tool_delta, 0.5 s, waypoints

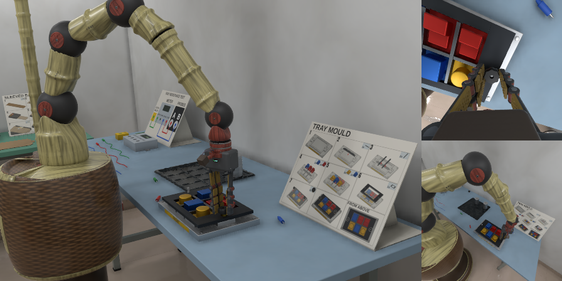R 5 505 1273, -1 100 0, 78 1 -62, 31. Base. Camera 1376, -2 23 97, 100 7 0

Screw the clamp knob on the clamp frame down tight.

R499500501499500629490 B500499500
